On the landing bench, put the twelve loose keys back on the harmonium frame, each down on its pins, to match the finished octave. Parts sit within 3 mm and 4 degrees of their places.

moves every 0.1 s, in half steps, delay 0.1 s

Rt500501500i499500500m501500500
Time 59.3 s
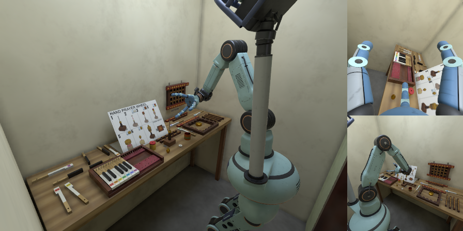C521 R515574483429514431431508572142t500418647i571541647m429541647e583496480

R501494498502498501500t500512500i490494500m510494500
R503484495503496503500
R507498487510494494500t500511499i491495499m509495499
R511528480520492480500t500507499i491495499m509495499
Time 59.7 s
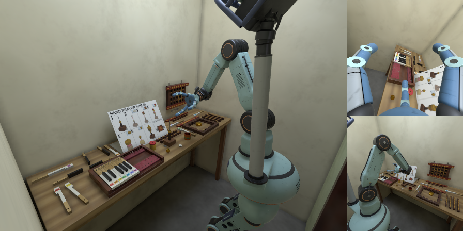C521 R515573482430516430430506571126t500429647i561535647m439535647e583496479

R518560480531490469500t500506500i490495500m510495500
R522580485539490463500t500505500i490494500m510494500
R529590499546492460500t500505500i489494500m511494500
R534590513550492459500t500507500i490494500m510494500
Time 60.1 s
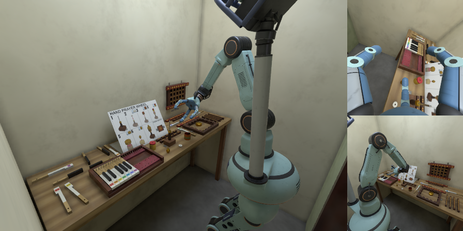C521 R520587479442547433427507568104t500437647i550529647m450529647e585493473

R536582530555492463500t500508500i490494500m510494500
R536574545558492468500t500509500i490494500m510494500
R531558556560494475500t500509500i490494500m510494500
R522544568563494481500t500509500i490494500m510494500
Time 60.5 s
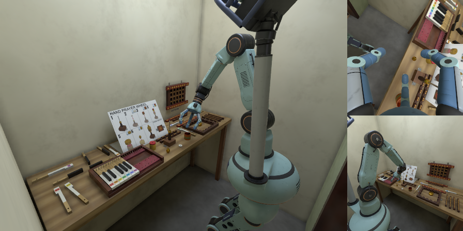C521 R528606487462582458424498565079t500446647i539522647m461522647e585490467

R511528575566492486500t500509500i495497500m509495500
R499512582566490493500t500512500i496497500m504497500
R484494583566488501500t500512500i496498500m503498500
R471478577566486507500t500501500i498499500
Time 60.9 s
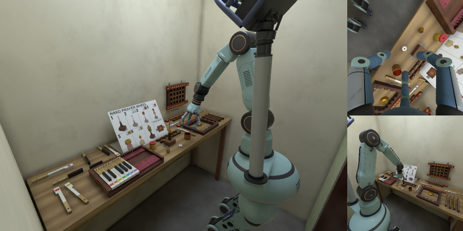C521 R529611505470595501420474554058t500459647i531518647m470517647e587488462

R458462565563486512500t500506498i488493496m512493496
R446448554557484519500t500505500i499499500m501500500
R439442542554482522500t500511498i490494497m510494497
R439440527547480525500t500502501i504503502m495503502
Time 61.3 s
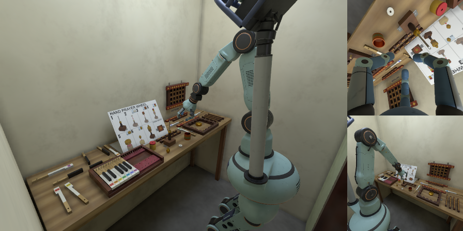C521 R519601520457582537420447526044t500466646i525514645m476514645e589487457

R439444511541480525500
R443452497533480525500
R458470493522484520500
R476496496512492511500
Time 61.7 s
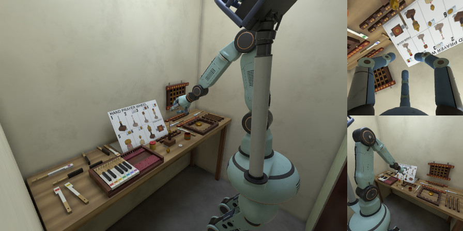C521 R506589522438561550429430498048t500467647i527516647m472516647e590486455

R490510497507496506500i501500500
hold
hold
hold
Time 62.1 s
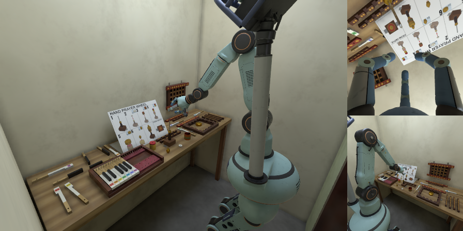C521 R504590522434556551432427493049t500467647i528516647m472516647e588487457

hold
B500499500
B502496500
B504492499
B507488498
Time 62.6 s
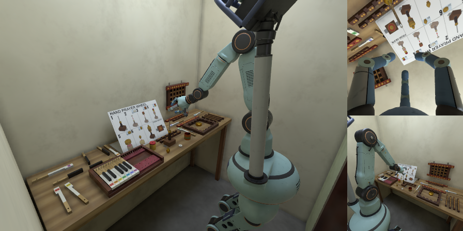C521 R504590522434556551432427493049t500467647i528516647m472516647e588487458

B509484498
B511480498
B513476498
B515472497
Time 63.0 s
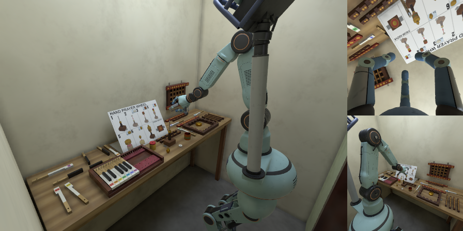C521 R506590530435556551432427493049t500467647i528516647m472516647e589487465

B516470497
B518467496
B519465496
B520464496
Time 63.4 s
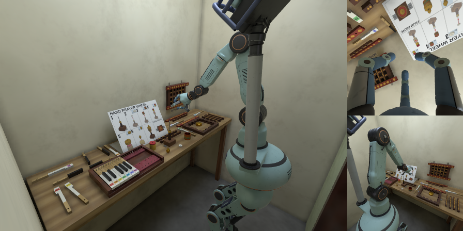C521 R509590546435556552432427494049t500467647i528516647m472516647e592487480

B519464496
B520463496
B520463496
B520463496
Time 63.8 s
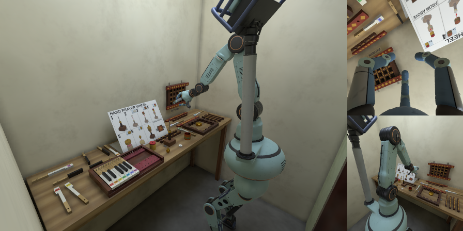C521 R514590565436556553432427495049t500467647i528516647m472516647e595487498

B519464496
B518466496
B517468496
B516471497
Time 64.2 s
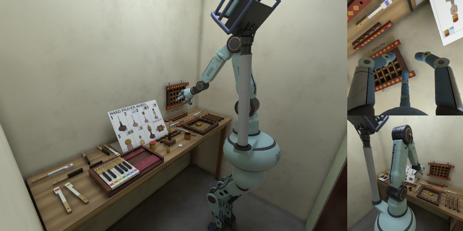C521 R518590585437556553432427495049t500467647i528516647m472516647e599487516

B514474498
B512477498
B510481498
B509485498
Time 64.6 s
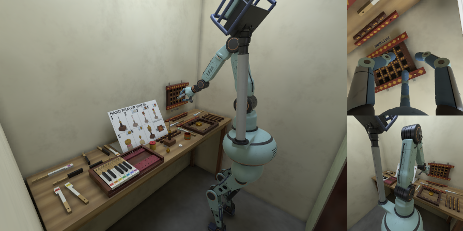C521 R522590599437556554432427496049t500467647i528516647m472516647e602487529

B506489498
B504493499
hold
hold
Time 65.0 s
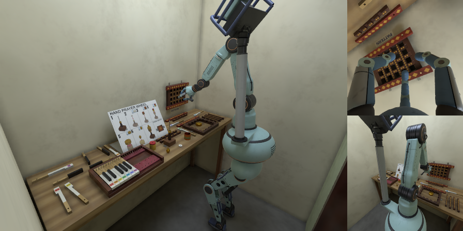C521 R524590605437556554432427496049t500467647i528516647m472516647e603487535

hold
hold
hold
R497502503496502499500
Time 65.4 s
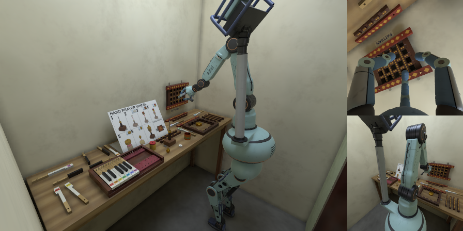C521 R523590605437556554432427496049t500467647i528516647m472516647e603487535

R494510507491504496500
R490538514480506489500
R486568521469512484500
R483592525462518478500
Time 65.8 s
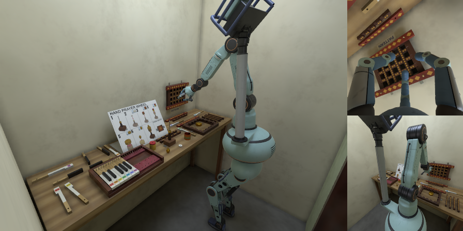C521 R522594606441562551429430504049t500467647i528516647m472516647e601488538

R484604523457520474500
R487606519454522471500
R493604519453526467500
R498598516454530463500
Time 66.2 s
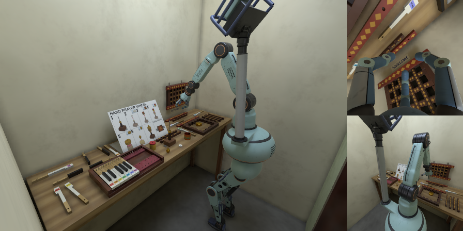C521 R519616610461585534420450534049t500467647i528516647m472516647e587498551

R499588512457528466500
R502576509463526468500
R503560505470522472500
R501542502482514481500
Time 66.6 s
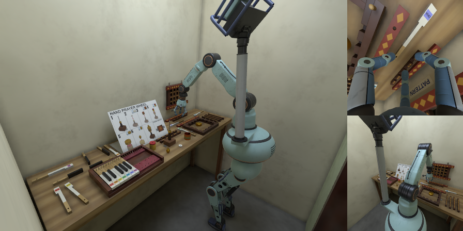C521 R519636613490599509422487562049t500467647i528516647m472516647e572515565

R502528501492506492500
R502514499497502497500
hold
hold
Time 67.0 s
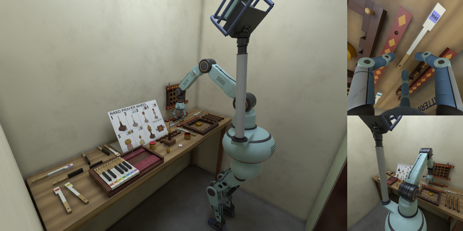C521 R520643613500600500426500567049t500467647i528516647m472516647e568523569

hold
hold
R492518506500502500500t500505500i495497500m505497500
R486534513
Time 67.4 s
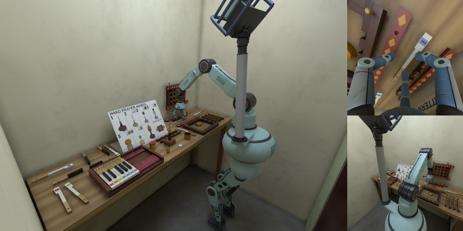C521 R520643613500600500426500567049t500467647i528516647m472516647e568523569

R489542512500502500500t500505500i495497500m505497500
R494538507t500505500i495497500m505497500
R499528502t500505500i495497500m505497500
R502524499t500505500m505499500
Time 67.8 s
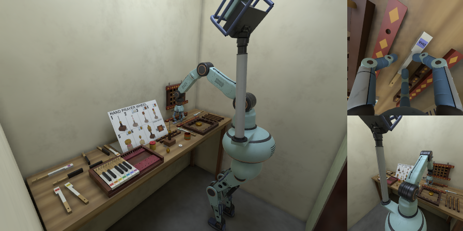C521 R517651615500600500427500569037t500473647i524512646m477512646e565530572

R502526499t500505500m505499500
Rt500505500i495500501m504500501
R507524498499500496500t500505500m504500501
R507524498t500505500i496501501
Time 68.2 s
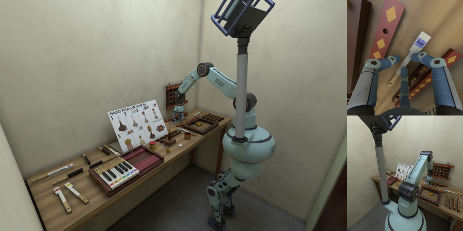C521 R517651615498600501427498569028t500480647i522510645m481509645e565530572

Rt500505500i500503501m503500501
Rt500505500m503499501
Rt500505500i501503501
Rt500505500i501504502m501499502
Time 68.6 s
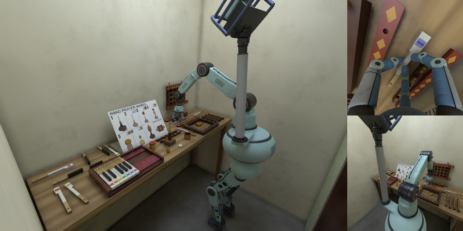C521 R517651615498600501427498569021t500486647i523510645m486508645e565530572

Rt500505500i502504502m501499502
Rt500505500
Rt500505500i502504502m501500502
Rt500504500i502504502m500500502
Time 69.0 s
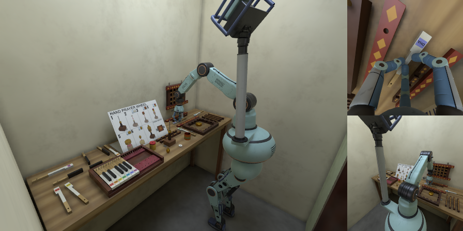C521 R517651615499600501427498569014t500492647i524511644m490506644e565530572

R503520497i503505503m500500503
R503516497m500500503
R503506497m500499502
R502496499i503504502m501499502
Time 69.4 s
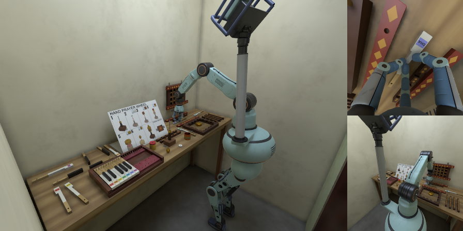C521 R518651615499600501427499569012t500494647i524512645m493505645e565530572

R501490498m502498501
R500484500m503497501
R500486500t500507496i494497498m506496496
Rt500517490i480489492m517489487
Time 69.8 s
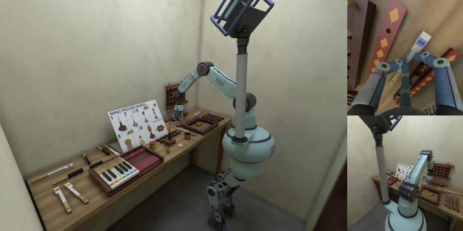C521 R518649615500600500427500569014t500494648i527515646m493505647e565529571

Rt500502499i497498500m503498499
Ri500500502
Rt500499500i503502504
Rm502497499
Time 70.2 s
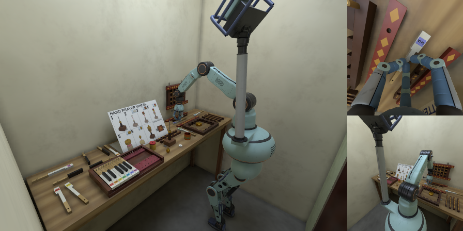C521 R518648615500600500427500569008t500494647i520511645m494506648e566528571

Ri497498501
Ri496498500
Ri496498500
Rt500494499i495497500m493503499
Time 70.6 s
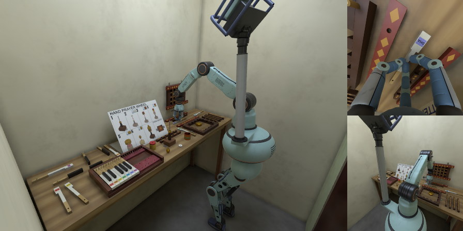C521 R518648615500600500427500569006t500493647i517510647m494505648e566528571

R500492500t500483499i506504500m483509499
R500484500t500479500i514508500m477512500
R500488500t500479500m482510500
R500496500t500488500i509505500m490505500
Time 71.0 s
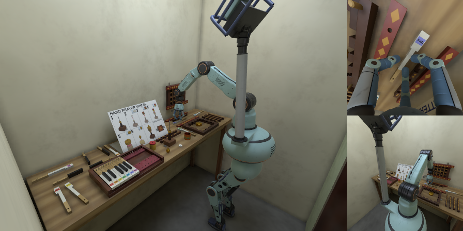C521 R518646615500600500427500569035t500476647i523513647m478513647e566527571

R500498500
hold
hold
hold
R500496500
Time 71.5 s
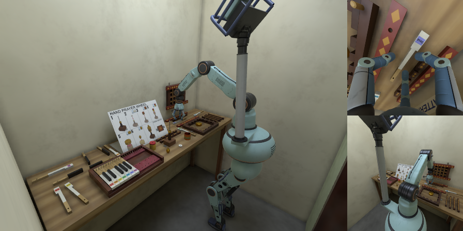C521 R518646615500600500427500569049t500467647i528516647m472516647e566527571

R500490500
R502486501
R502486501
hold
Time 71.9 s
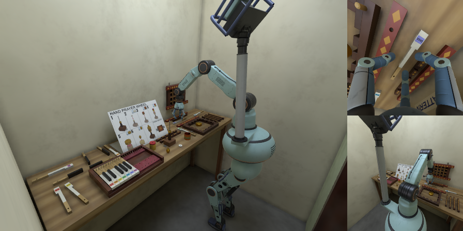C521 R518643615500600500427500569049t500467647i528516647m472516647e567526570

hold
hold
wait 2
R510500523
R523500545
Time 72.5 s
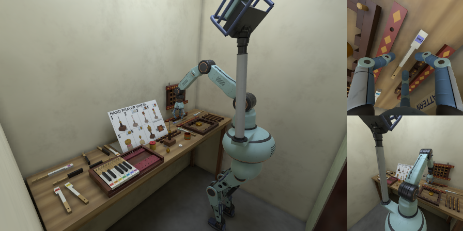C521 R518643615500600500427500569049t500467647i528516647m472516647e567525570

R529502553
R527502548
R517500529
hold
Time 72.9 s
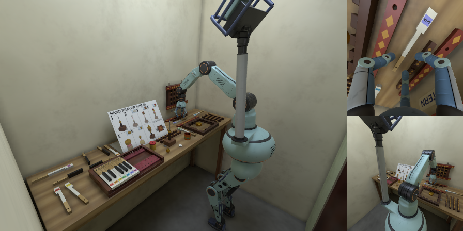C521 R523643625500600500427500569049t500467647i528516647m472516647e570527575

hold
hold
hold
R498518499499502502500t500505500i495497500m504497500
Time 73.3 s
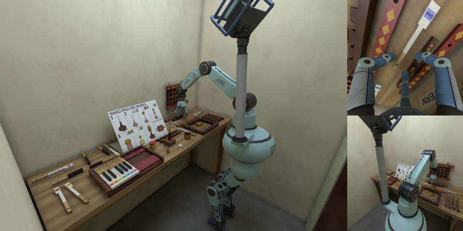C521 R524643626500600500427500569049t500467647i528516647m472516647e570528575

R499536498
R501544498t500505500m504497500
R500540500t500505500i495497500m505497500
R500532500t500505500i495497500m505498500
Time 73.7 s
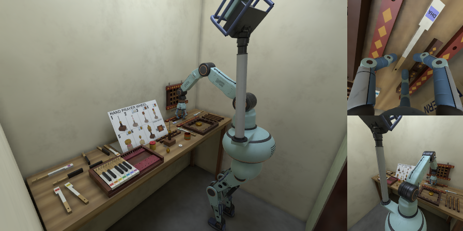C521 R524649626500600500428500569040t500472647i524514647m475514647e569531577

R500520500t500505500m505498500
R500510500t500505500i495497500m505497500
Rt500505500i495497500m504497500
R500500500t500505500m504497500
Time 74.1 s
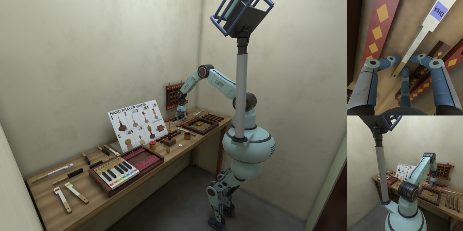C521 R524654626499600500428500569028t500478647i519511647m481511647e568534578

Rt500505500i495497500m505497500
Rt500505500i495497500m505497500
Rt500501500i495497500m505497500
Ri499500499m505497499
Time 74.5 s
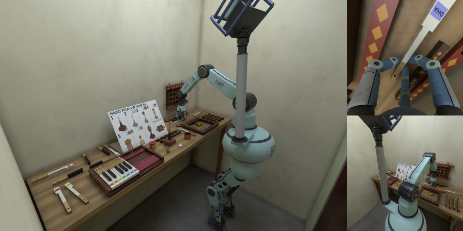C521 R524654626499600500428499569018t500483647i514508647m485509647e568534578

Rt500500499m506496499
Rm506496499
Rt500503499i499499500m501498499
Rt500513494i487492493m512492492
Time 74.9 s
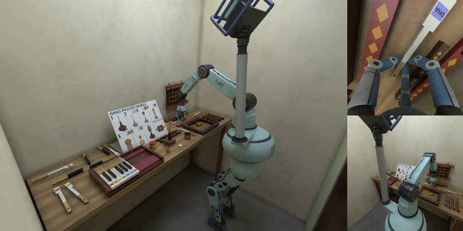C521 R524654626499600500428499569015t500482647i513508646m490507647e568534578

Rt500523488i476485483m522486482
R500498500t500528484i471482477m528482475
R500494500t500526484
R500486500
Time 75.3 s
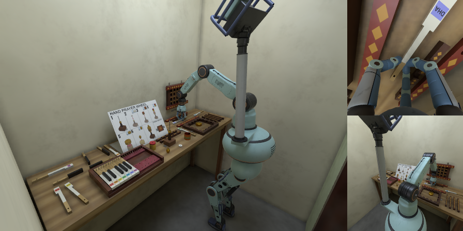C521 R524654626499600500428500569005t500484646i506506643m495506644e568534578

R500480500
R500478500
R500480500
R500488500
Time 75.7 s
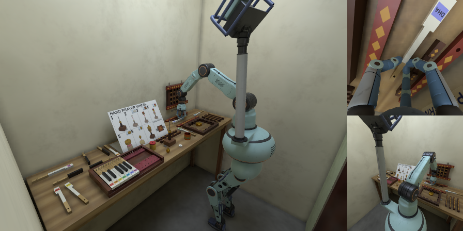C521 R524650626499600500428499569005t500485646i505507643m495506644e569532577

R500496500
hold
hold
R500488500
R500474500
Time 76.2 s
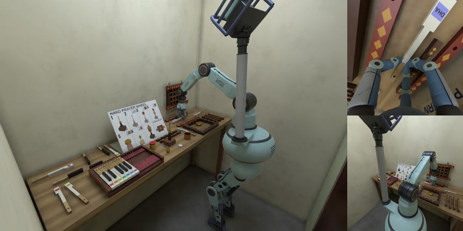C521 R524648626499600500428499569005t500485646i505507643m495506644e569531577

R499452498
R494430492500498500500
R483414479501490502500
R471406461507484506500
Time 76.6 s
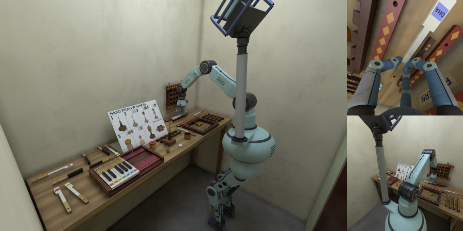C521 R523638625499600500427499569005t500485646i505507643m495506644e571525574

R458416441513480514500
R449430427519476522500
R448446422524474527500
R447456420527472532500
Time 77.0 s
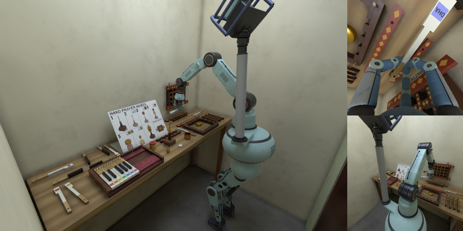C521 R514620614489599509419485557005t500485646i505507643m495506644e576510561

R447464418526472534500
R449470420524474535500
R451474419522474535500
R450474415522474535500
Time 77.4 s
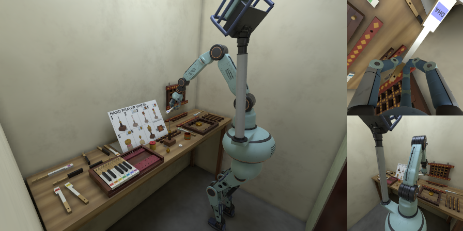C521 R502611596462589524417455534005t500485646i505507643m495506644e582499547

R442472398523470539500
R433472379523466539500
R430476364517462531500
R431482360513462522500
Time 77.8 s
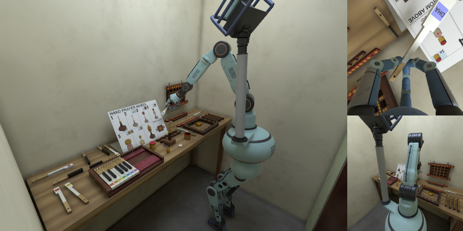C521 R489605575434570526429430506005t500485646i505507643m495506644e583495538

R434490357508460508500
R441496356504460493500
R444502359502460478500
R450508367503462466500
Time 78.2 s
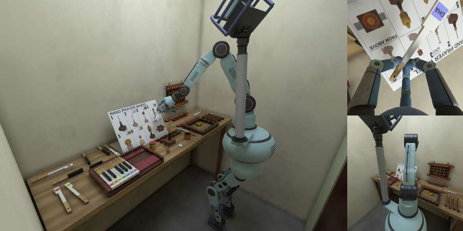C521 R475602543424564510435426481005t500485646i505507643m495506644e579496531

R458510384504466460500
R469510399507472458500
R473512406507474458500
R475512415507474458500
